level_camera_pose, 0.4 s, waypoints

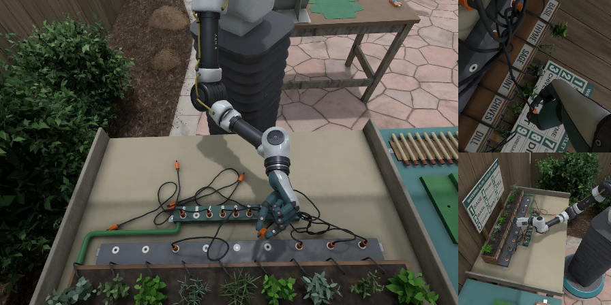R 62 564 161, -63 21 -75, 76 0 -65, 3, tips 15 33 124, 16 57 125, 7 45 63, -10 43 56, -22 42 51. Base. Camera 758, -4 83 56, 100 4 0
R515641290437521425576500435003t500500500i500500500m500500500r500500500l500500500 B500500500

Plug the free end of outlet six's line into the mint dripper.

R517645292438530428574492433000t501515495i503486495r500500501l501499501
